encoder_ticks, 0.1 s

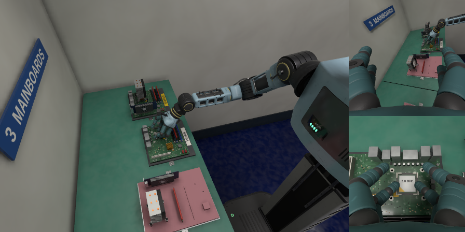R joints -6 38 5 93 39 -47 88, 528 -436 38, 67 -1 -74, -1 -100 0, 54, tips 19 -36 131, 19 34 132, -19 22 129, -19 -21 129. L joints 10 33 27 123 -73 86 -147, 425 224 417, 38 -91 -18, -88 -30 -36, 112, tips 19 66 131, 19 -66 131, -19 -66 131, -19 66 131. Torso joints 791. Base. Camera 611 205 813, -18 -67 -72, -96 27 -1
1978,2478,2102,3102,2495,1518,3048,54,19,-36,131,19,34,132,-19,22,129,-19,-21,129,2164,2422,2359,3446,1220,3028,377,112,19,66,131,19,-66,131,-19,-66,131,-19,66,131,791,0,0,2048

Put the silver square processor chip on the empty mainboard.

1975,2483,2109,3118,2497,1504,3055,96,19,-56,131,19,56,131,-19,56,131,-19,-56,131,2164,2422,2359,3446,1220,3028,377,112,19,66,131,19,-66,131,-19,-66,131,-19,66,131,791,0,0,2048
